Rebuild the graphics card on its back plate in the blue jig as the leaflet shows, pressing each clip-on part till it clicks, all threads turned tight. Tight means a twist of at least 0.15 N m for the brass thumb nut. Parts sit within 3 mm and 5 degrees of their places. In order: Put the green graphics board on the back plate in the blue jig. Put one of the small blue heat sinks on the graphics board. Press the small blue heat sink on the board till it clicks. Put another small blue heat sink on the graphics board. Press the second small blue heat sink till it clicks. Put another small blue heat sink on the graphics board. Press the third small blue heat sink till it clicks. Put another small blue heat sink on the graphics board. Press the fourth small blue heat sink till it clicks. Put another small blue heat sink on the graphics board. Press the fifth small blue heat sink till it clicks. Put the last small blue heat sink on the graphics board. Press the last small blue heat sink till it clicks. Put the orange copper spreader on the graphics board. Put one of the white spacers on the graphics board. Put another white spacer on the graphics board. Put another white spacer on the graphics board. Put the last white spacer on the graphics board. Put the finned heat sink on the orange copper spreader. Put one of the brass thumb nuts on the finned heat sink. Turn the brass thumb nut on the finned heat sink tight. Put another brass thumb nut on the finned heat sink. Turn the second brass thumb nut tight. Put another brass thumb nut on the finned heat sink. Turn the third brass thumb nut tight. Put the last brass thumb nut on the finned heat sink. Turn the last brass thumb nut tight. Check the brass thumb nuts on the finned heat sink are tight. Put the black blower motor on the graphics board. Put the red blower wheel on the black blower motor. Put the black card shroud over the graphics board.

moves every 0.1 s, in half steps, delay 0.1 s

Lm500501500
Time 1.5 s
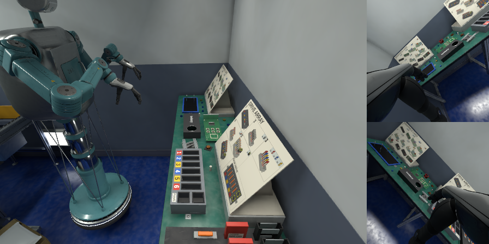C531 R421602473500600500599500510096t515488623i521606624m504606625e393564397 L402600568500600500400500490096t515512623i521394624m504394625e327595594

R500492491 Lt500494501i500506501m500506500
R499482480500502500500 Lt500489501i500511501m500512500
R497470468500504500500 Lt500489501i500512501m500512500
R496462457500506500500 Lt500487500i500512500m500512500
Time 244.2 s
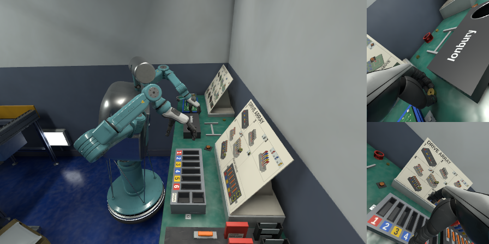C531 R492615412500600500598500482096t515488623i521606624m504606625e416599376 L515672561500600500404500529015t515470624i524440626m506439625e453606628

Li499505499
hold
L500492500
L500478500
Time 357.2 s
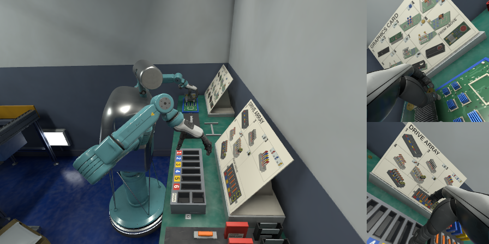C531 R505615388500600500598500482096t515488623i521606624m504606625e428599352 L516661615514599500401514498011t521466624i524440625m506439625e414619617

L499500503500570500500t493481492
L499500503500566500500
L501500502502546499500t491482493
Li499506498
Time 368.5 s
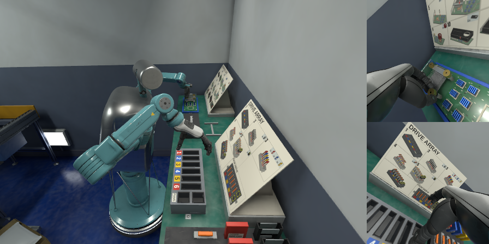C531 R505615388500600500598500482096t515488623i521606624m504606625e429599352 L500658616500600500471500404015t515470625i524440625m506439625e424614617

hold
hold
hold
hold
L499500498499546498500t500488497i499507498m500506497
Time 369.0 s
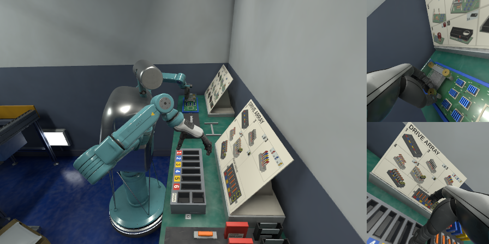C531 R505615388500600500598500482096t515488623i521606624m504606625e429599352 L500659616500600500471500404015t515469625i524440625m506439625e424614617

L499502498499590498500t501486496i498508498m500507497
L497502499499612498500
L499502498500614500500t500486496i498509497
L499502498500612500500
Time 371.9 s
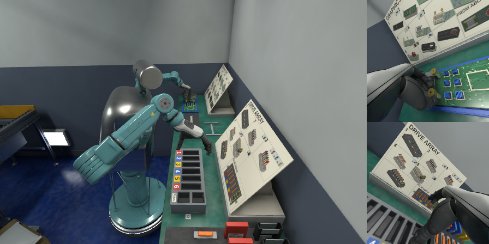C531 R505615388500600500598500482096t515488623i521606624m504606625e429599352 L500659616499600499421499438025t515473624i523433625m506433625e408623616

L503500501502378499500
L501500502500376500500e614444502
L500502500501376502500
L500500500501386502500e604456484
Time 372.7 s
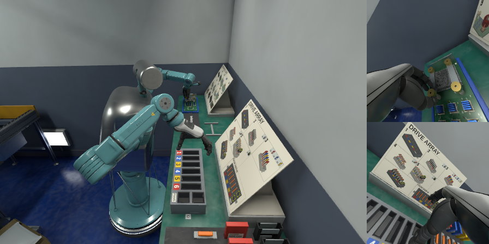C531 R505615388500600500598500482096t515488623i521606624m504606625e429599352 L500659617500600501538500408025t515473624i524434625m506433625e441607615

hold
L500500500m500499500
L498502501t500495500i500505500m500505500
L500504500i500509500m500509500
L500504500500506500500i500504500
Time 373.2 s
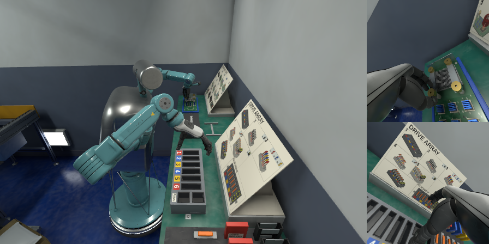C531 R505615388500600500598500482096t515488623i521606624m504606625e429599352 L500659617500600500538500408024t515473624i524434625m506434625e441607615

L500502500500512500500t500501500i500505500m500504500
L500502500499542498500t500497499i500501499m500500499
L500502500500584500500t500491498i499503499m500501499
L500500500500612500500t501486496i499505498m500504498
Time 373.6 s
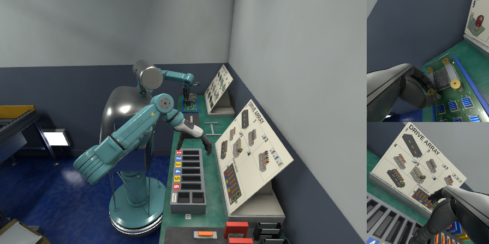C531 R505615388500600500598500482096t515488623i521606624m504606625e429599352 L500660617500600500526500403017t515471624i524440626m506439625e438609616

L499500498500622500500
L500500500499622498500i499506498m500506498
L500500500499618498500e401556486
L500500500499614498500
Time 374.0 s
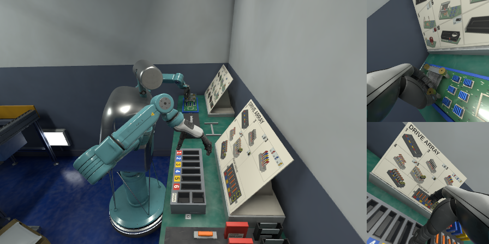C531 R505615388500600500598500482096t515488623i521606624m504606625e429599352 L500660616499600499445499416015t516468624i524439625m506439625e417618617

L500500500499610498500t500488497
L498500501499608498500e478522491
L498500501500606500500
L500500500500606500500
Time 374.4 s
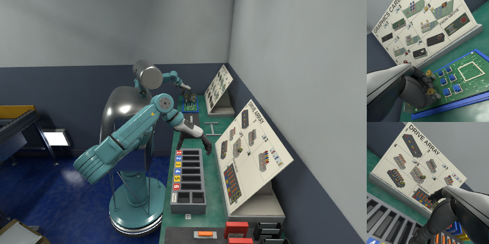C531 R505615388500600500598500482096t515488623i521606624m504606625e429599352 L500660616499600500402499481014t516468624i524440625m506439625e406625615

L500500500500610500500
L500500500500616500500
L499500503499618498500
L501500502499618498500
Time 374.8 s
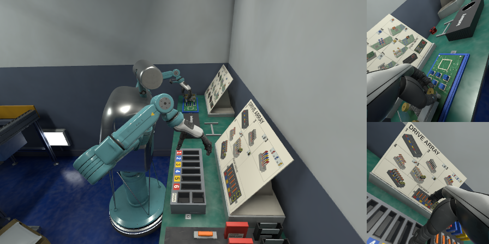C531 R505615388500600500598500482096t515488623i521606624m504606625e429599352 L500660616499600500417499556014t516468624i524439625m506439625e414620617

L500498500499584498500
L502498499500538500500
hold
Lt498492498i499505499m500504499
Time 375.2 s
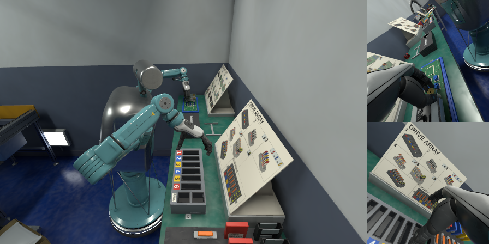C531 R505615388500600500598500482096t515488623i521606624m504606625e429599352 L500660617500600499462501593014t516468624i524439625m507439625e428613617

Lt498493498
Lm500504498
L500500500t499493498i499504499m500503498
L500498500500498500500t500497499i500502499m500501499
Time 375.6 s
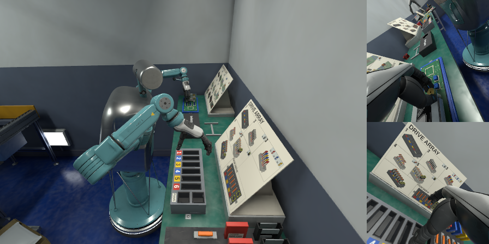C531 R505615388500600500598500482096t515488623i521606624m504606625e429599352 L500659616500600500462500592015t516469624i524439626m507439625e428613617

L500498500500494500500t501500500i500499500m500500501
L500496500501456502500t500501500i500499500m500499500
L500496500501412502500t500502500i500498500m500498500
L497498499500388500500t500502500i500497500m500497500
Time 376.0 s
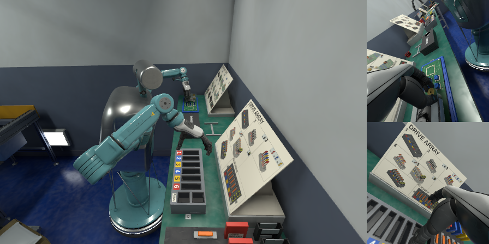C531 R505615388500600500598500482096t515488623i521606624m504606625e429599352 L500659617499600500451499587018t516470625i524438626m507438626e425614617

L499498498501384497500t500503500i500496500m500496500e417554487
L502500499501388497500t500502500
L502500499499390498500e460532487
L500498500499392498500
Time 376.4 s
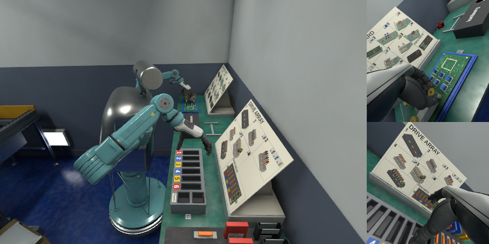C531 R505615388500600500598500482096t515488623i521606624m504606625e429599352 L500659616499600501403499525024t516473625i524434626m507434625e408624616

L500498500499392498500
L500502500500390500500t499500500
L503500501500386500500
L503498501500384500500
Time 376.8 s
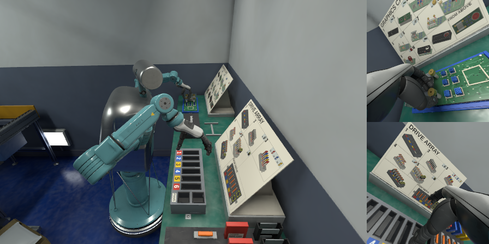C531 R505615388500600500598500482096t515488623i521606624m504606625e429599352 L500659616499600500414499450025t516473625i524434626m507433625e408624615

L503500501500380500500
L501502502500376500500e614440502
L501502502501374502500
L498500501502380504500e609450484
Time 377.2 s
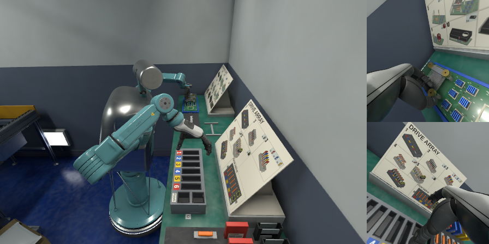C531 R505615388500600500598500482096t515488623i521606624m504606625e428598352 L500659616501600499481499402025t515473625i524434626m507433625e426614617

L499502498502420504500
L502498499501466502500
hold
hold
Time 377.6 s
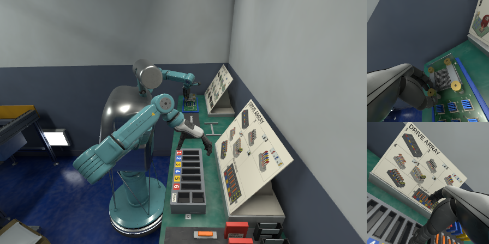C531 R505615388500600500598500482096t515488623i521606624m504606625e428598352 L500659616501600500538500408025t515473625i524434626m507433625e441607615

L500502500
hold
Lt500497500i500503500m500503500
L500502500t500494500i500506500m500505500
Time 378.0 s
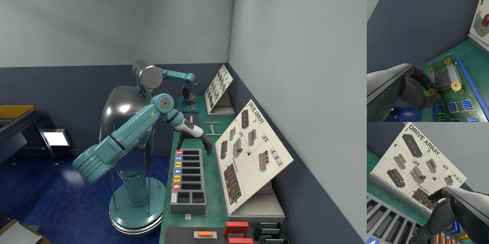C531 R505615388500600500598500482096t515488623i521606624m504606625e428598352 L500659616500600500538500408025t515473625i524434626m507433625e441607615

L500504500m500505500
L500504500500506500500t500495500i500506500m500506500
L500502500500518500500t500498499i500502499m500501499
L500500500500556500500t501493498i499504499m499503499
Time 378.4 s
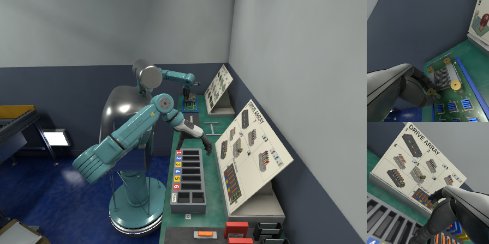C531 R505615388500600500598500482096t515488623i521606624m504606625e428598352 L500659616500600500535500406016t515470625i524439626m507438626e441607615

L500502500500596500500t501488496i499505498m499505497
L498500501500616500500t501486496i499506498m499506497
L498500501500622500500t500487496e385558503
L498500501499620498500t499487496i499506498m500506498
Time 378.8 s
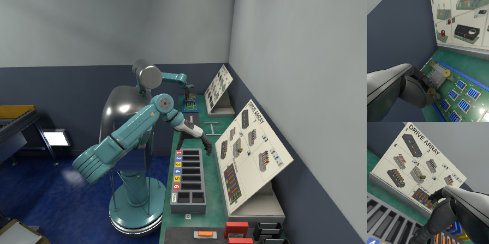C531 R505615388500600500598500482096t515488623i521606624m504606625e428598352 L500660616499600500469499405014t517468624i524440625m506439625e427613617

L498500501499618498500e409560484
L498498501499614498500t498487496
L499500503499610498500
L499500503499608498500e483516493
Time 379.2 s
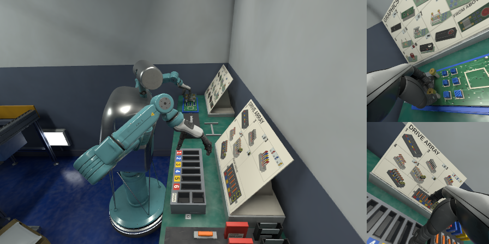C531 R505615388500600500598500482096t515488623i521606624m504606625e429599352 L500660616499600500405499468014t516468624i524440625m506438625e406625615

L499500503499606498500
L501500502499608498500
L501500502500612500500
L501500502498614501500
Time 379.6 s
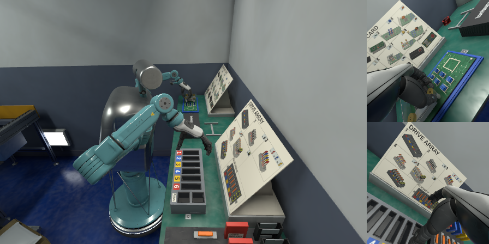C531 R505615388500600500598500482096t515488623i521606624m504606625e429599352 L500660616499600501410499544014t516468624i524440625m506438625e411622616

L501500502498618501500
L501498502497610499500
L503498501497570499500
hold
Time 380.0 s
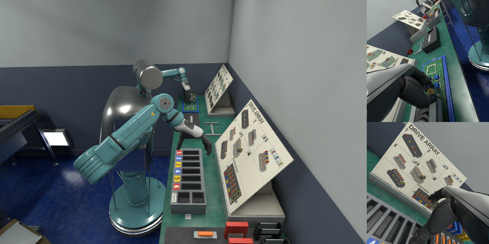C531 R505615388500600500598500482096t515488623i521606624m504606625e429599352 L500660617500600500460500592014t516468624i524440625m506438625e427613617

hold
L502498499500500500500
Lt498488496
Lt499494498i499503499m500503499
L502496499500496500500t500501500i500499500m500499500
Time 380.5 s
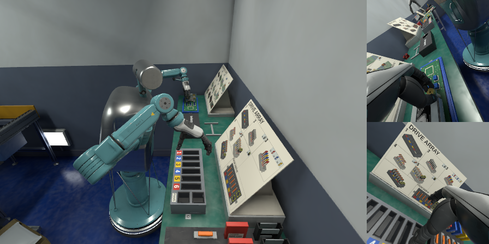C531 R505615388500600500598500482096t515488623i521606624m504606625e429599352 L500660617500600500462500592014t516468624i524440625m506438625e428613617

L502496499501466502500
L500496500501420502500t500501500i500498500m500498500
L500496500500390500500t500501500i500498500m500498500
L500498500499384498500t500503500i500497500m500497500e414556486
